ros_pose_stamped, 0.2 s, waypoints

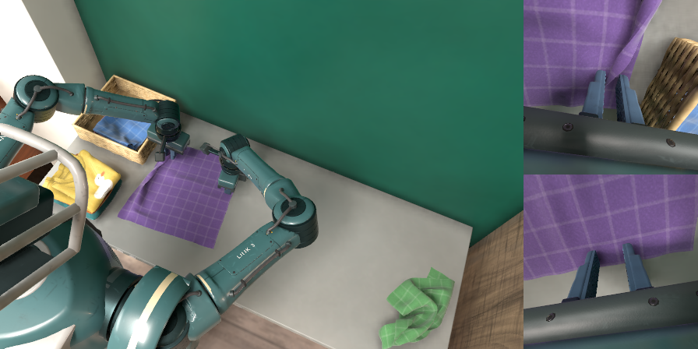R 501 -135 795, -1 8 -100, 99 13 0, 30. L 521 74 802, 1 13 -99, -1 99 13, 15. Base. Camera -15 -396 1911, 46 15 -88, 39 -92 5
right_pose: {position: {x: 0.5013, y: -0.1351, z: 0.7952}, orientation: {x: -0.660, y: -0.750, z: -0.027, w: 0.029}}
right_gripper: {position: 0.0301}
left_pose: {position: {x: 0.5209, y: 0.0737, z: 0.8023}, orientation: {x: -0.003, y: 0.998, z: 0.066, w: 0.003}}
left_gripper: {position: 0.0148}
base: {forward: 0.0000, left: 0.0000, turn_left: 0.000}

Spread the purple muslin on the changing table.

right_pose: {position: {x: 0.5013, y: -0.1351, z: 0.7932}, orientation: {x: -0.661, y: -0.750, z: -0.025, w: 0.028}}
left_pose: {position: {x: 0.5209, y: 0.0746, z: 0.8023}, orientation: {x: -0.002, y: 0.998, z: 0.067, w: 0.002}}
left_gripper: {position: 0.0068}
